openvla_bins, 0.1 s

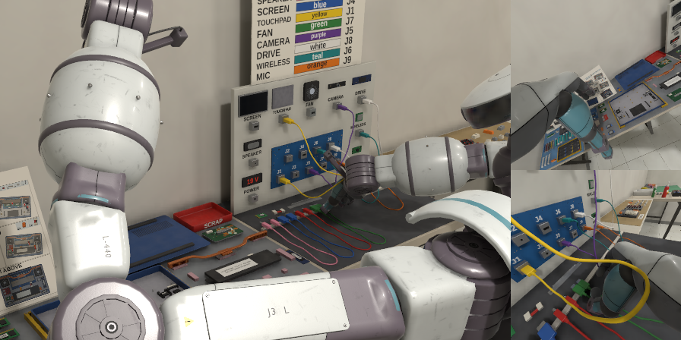R 212 103 2051, -49 63 60, 59 -27 76, 16, tips 24 33 133, 25 84 135, 9 54 93. L -247 -41 1167, -1 93 38, 63 30 -72, 119, tips 21 14 152, 30 -130 154, 6 -130 154. Base. Camera 887, 1 -93 -38

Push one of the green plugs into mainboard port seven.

126 130 131 128 128 128 34 128 128 128 128 128 128 128 128 128 128 128 128 128 128 128 255 128 128 128 128 128 128 128 128 128 128 128 128
